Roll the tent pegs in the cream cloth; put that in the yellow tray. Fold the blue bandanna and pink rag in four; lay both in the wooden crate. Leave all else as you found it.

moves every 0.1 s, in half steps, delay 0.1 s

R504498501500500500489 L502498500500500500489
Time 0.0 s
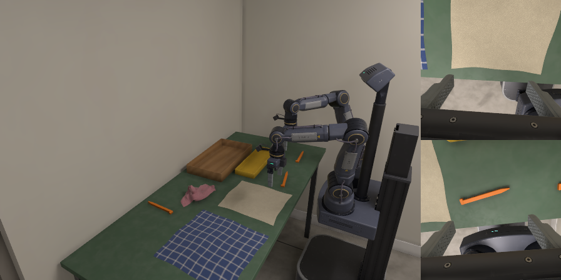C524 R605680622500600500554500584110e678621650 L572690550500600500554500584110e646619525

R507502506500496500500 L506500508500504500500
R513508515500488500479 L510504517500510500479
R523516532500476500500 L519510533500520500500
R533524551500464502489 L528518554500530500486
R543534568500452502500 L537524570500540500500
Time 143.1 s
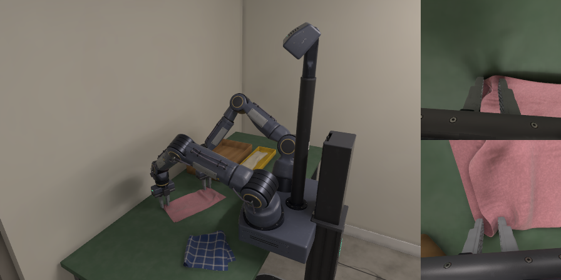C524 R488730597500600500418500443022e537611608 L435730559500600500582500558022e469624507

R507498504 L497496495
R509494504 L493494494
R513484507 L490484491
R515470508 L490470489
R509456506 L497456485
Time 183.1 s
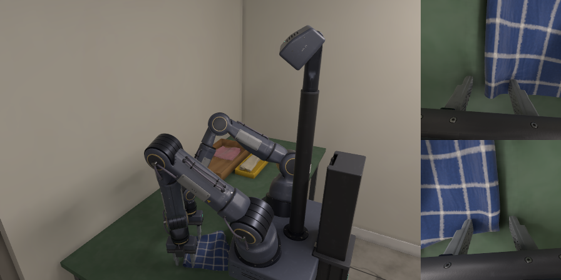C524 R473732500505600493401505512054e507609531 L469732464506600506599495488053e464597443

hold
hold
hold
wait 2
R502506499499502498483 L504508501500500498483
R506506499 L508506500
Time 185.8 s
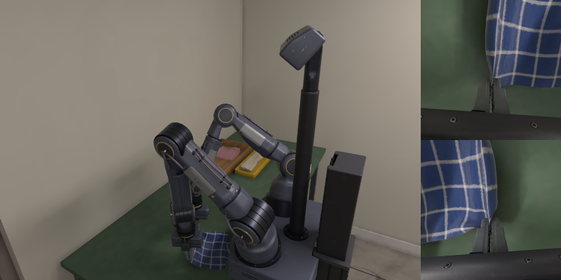C524 R478722500500600492401501513003e513600532 L474722464502600508599499487003e472588443

R504480501500500502500 L502480499501500502500
R502490500 L502490499
hold
hold
hold
L502500500
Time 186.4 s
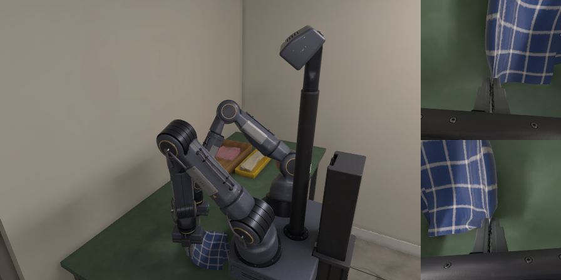C524 R478718499499600491401500513003e516596532 L474718464501600509599500487003e475584438

hold
R503500503 L502500500
hold
L502500500
R502500500
hold
R502498500 L502498500
R504488501502500500500 L504490499
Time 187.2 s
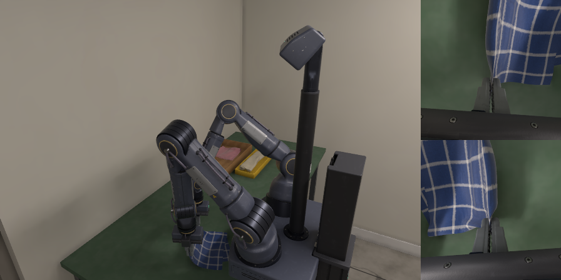C524 R479718500499600491401500513003e516597533 L474718464501600509599500487003e475584438

R506476499504500501500 L506480499502500500500
R511456498506500499500 L511464498506500499500
R513438499508500500500 L513448499508500500500
R514422501511500498500 L513436499511500498500
R515414508513502497500 L513432507513502497500
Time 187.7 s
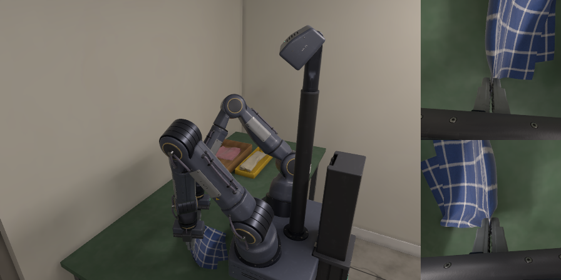C524 R480707499499600497401499513003e522590531 L476709464501599514599500487003e479580427

R511418521517504496500 L507438522515504495500
R508422535520506494500 L501446539520508494500
R505426548522510493500 L495454556524510495500
R503428558526512494500 L490460569526512494500
R504432563528514494500 L488466575526514494500
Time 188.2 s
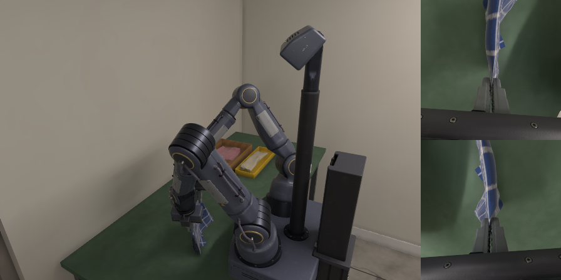C524 R482685508504599514402501519003e534580529 L476694474507595531598499481003e488577409

R504434563530514495500 L487470579529514492500
R502442562529512492500 L489476580529512492500
R497450563529512490500 L491484582529512492500
R498462561527512490500 L492492584529512490500
R498466561529512490500 L492496586529512489500
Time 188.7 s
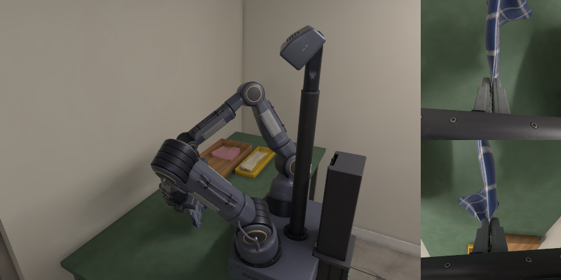C524 R482670525514591538405501531003e538577526 L473687495518583552595499469003e477585407

R495468563529510490500 L491498588529510489500
R496470561527510490500 L494500587529510490500
R498472553525508491500 L494500577525508491500
R500474545522508493500 L496500567522506493500
R501482531518506494500 L499500549515504495500
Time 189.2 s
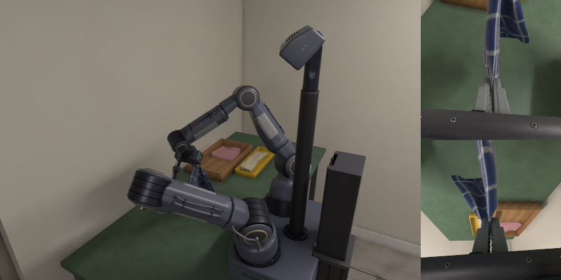C524 R480662541526578557408501540003e533579523 L470687517531566569591499460003e458606409

R502490519511502496500 L499502529509502496500
R502494511 L501502515
L501502504502500500500
hold
R504498501
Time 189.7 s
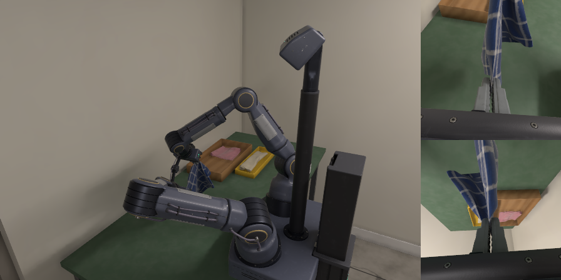C524 R480660544528573562409500542003e531580522 L469687522534560572591500458003e453614411

hold
hold
hold
hold
hold
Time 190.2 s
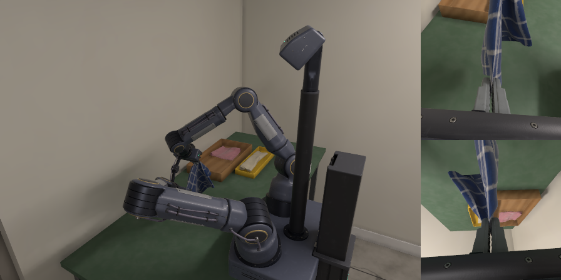C524 R480660544528573562409500542003e531580522 L469687522533560573591500458003e453614411

hold
hold
hold
hold
hold
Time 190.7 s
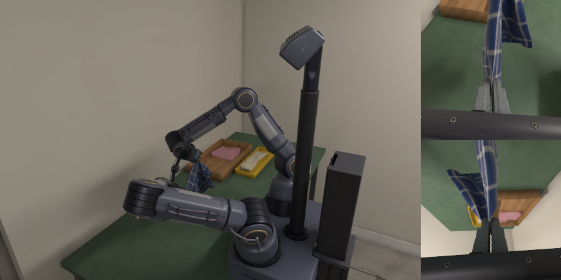C524 R480660544528573562409500542003e531580522 L469687522533560573591500458003e453614411

hold
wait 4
L502500500500500500516
hold
hold
hold
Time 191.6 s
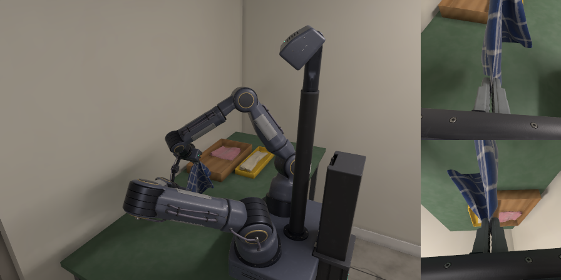C524 R480660544528573562409500542003e531580522 L469687522534560573591500458006e453615411

L504500501500500500518
hold
L506500501500500500523
hold
L506498501
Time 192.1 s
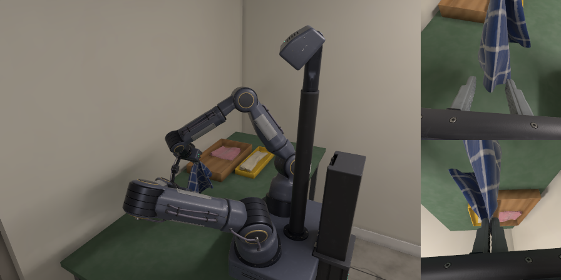C524 R480660544528573562409500542003e531580522 L470687522534560573591500458051e453615411

L507500504
L509504506
L510508511
L513508515
L512508517
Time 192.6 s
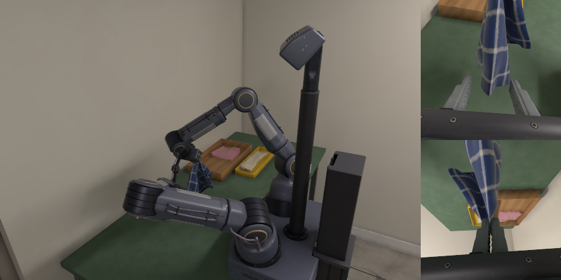C524 R480660544528573562409500542003e531580522 L471689524534560573591500458056e452615413

L509506513
L507502506
hold
hold
L502500500
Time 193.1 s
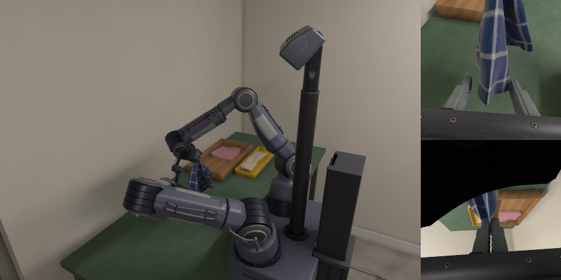C524 R480660544528573562409500542003e531580522 L473690526534560573591500458056e452616416

hold
hold
R502500500502502499500 L503498503502500500500
R502500500507502498500 L505500505507500498500
R502498500511500496500 L508504510512500495500
R504498499516500494500 L509508513514500493500
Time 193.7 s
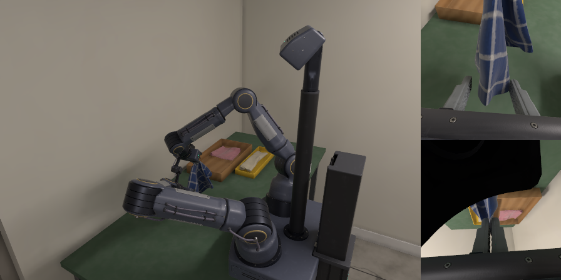C524 R480660544530571563409500542003e530581521 L473690527534558574591500458056e451618415

R504498499519500490500 L510508517518500492500
R502498500521500491500 L510508519521500491500
R502500500520500493500 L510508517518500492500
R504500499516500492500 L511506515516500494500
R504498501512500495500 L508502510512500495500
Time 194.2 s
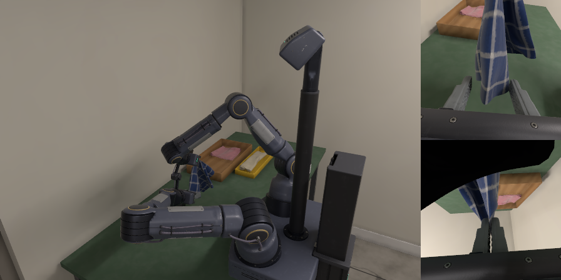C524 R480660544534557574409500542003e525585515 L475693531538543582591500458056e446638411

R503498503507500498500 L505502505507500496500
L503500503504500499500
hold
hold
L504500501
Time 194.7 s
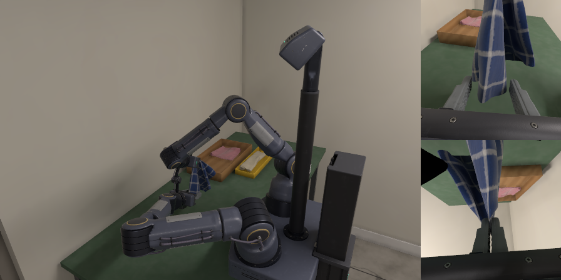C524 R480660544536552578409500542003e523586512 L476693533539536585591500458056e446646410

hold
hold
hold
hold
hold
hold
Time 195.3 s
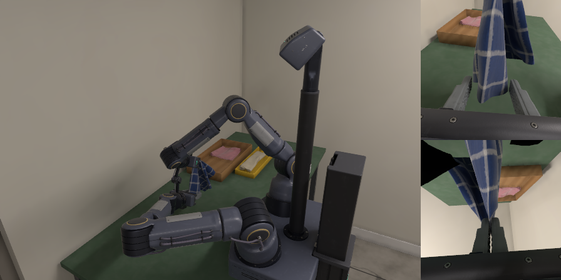C524 R480660544536552578409500542003e523586512 L476694533539536585591500458056e446646410

hold
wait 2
L503498503
L506498508
L507498512
L509498513
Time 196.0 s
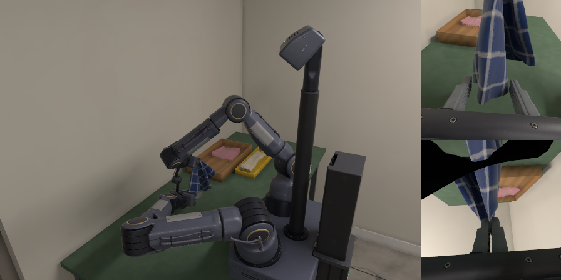C524 R480660544536552578409500542003e523586512 L476693534539536585591500458056e446646411

L508498510
L506498508500500500484
L502498507
L503498505500500500470
L501498502
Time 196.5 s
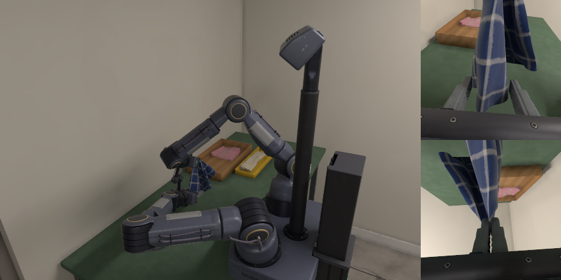C524 R480660544536552578409500542003e523586512 L477693536539536585591500458049e445646413

L500498500500500500478
L500498502
L500500502500500500493
L500500502500500500493
L500498500500500502495
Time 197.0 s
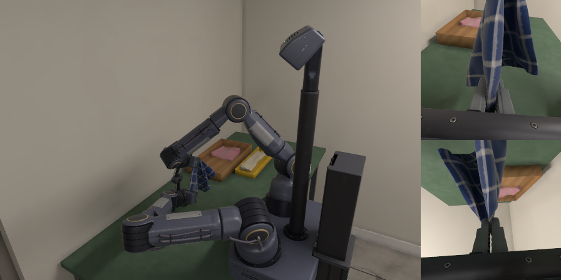C524 R480660544536552578409500542003e523586512 L477693537540536585591500458011e445646414

L500498498500500502495
L502498499500500500495
hold
hold
hold
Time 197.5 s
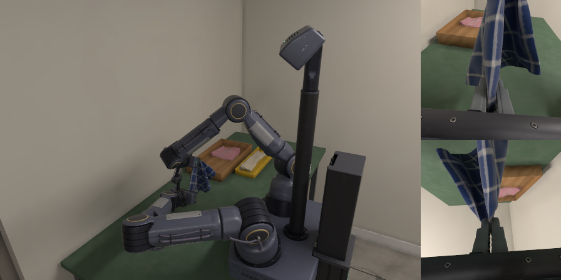C524 R480660544536552578409500542003e523586512 L476693536539536585591500458010e445646413

hold
hold
hold
hold
hold
hold
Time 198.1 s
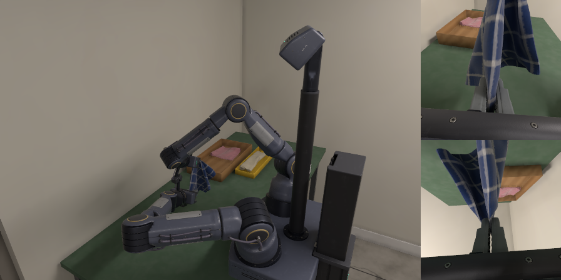C524 R480660544536552578409500542003e523586512 L476693536539536585591500458010e445646413

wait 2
R503500503495500503500 L502498500495500503500
R504502507488500505500 L500496498488500505500
R508506516479500509500 L498492493479500509500
R511510521470500513500 L496490491470500513500
R512512526463500518500 L495488488463500518500
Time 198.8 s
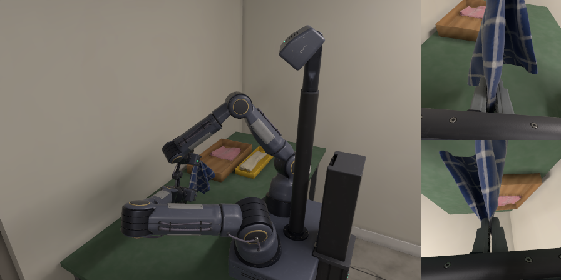C524 R480661547533562571409500542003e526584516 L475692535537547580591500458010e446635416

R511512529458502521500 L493486488458500521500
R511512531456500522500 L492482490454500522500
R511514531456500520500 L493478494456500520500
R512514534456500520500 L494474499456500520500
R511514533458500521500 L495472503456500522500
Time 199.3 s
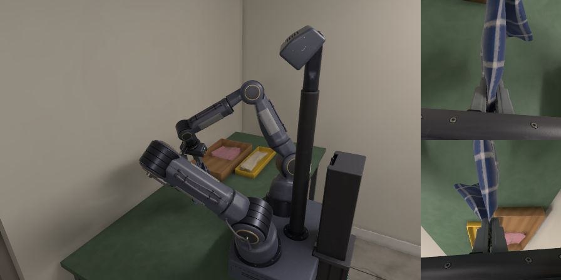C524 R483665555519590540409500542003e540577534 L473688533525580554591500458010e462598435

R512514536456500522500 L500466510456500522500
R512512536456500520500 L501464513456500520500
R511512533461500517500 L501468513460500519500
R508510527467500517500 L502474511467500517500
R506506518476500513500 L501480504477500511500
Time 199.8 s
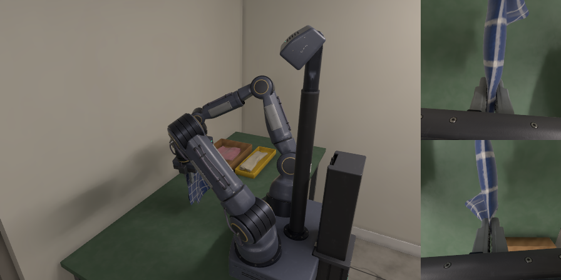C524 R486669565501600502409500542003e554577549 L472679536508598518591500458010e480586455

R505502512486500507500 L501486502484500506500
R501500502495500503500
R500498498
hold
hold
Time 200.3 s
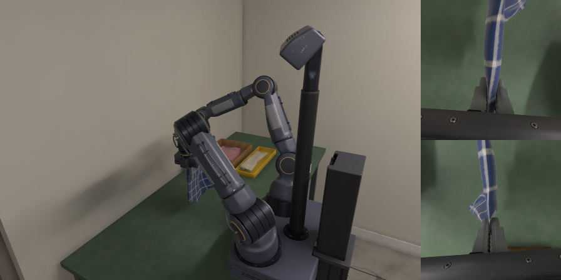C524 R486670567496600492409500542003e557578554 L472677537504600508591500458010e484586462

hold
hold
R501500496 L501498496
L501498494
R501498496
